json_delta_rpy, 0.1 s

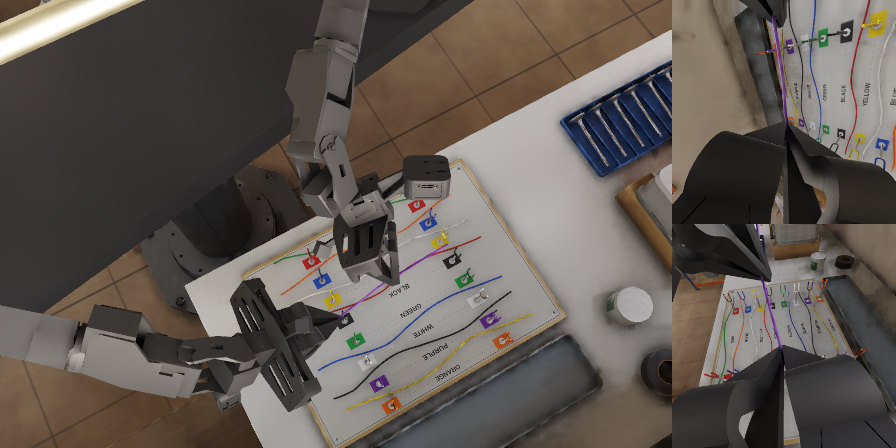R 483 7 938, 20 75 -63, 98 -15 14, 1. L 491 97 967, 67 4 -74, -63 55 -54, 0. Camera 578 -54 1692, -24 18 -95, 63 78 -1

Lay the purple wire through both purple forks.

{"right": {"grip": 0.00}, "left": {"position": {"x": 0.6, "y": -2.0, "z": 5.1}, "rotation": {"roll": 1.4, "pitch": -0.3, "yaw": -0.1}}}
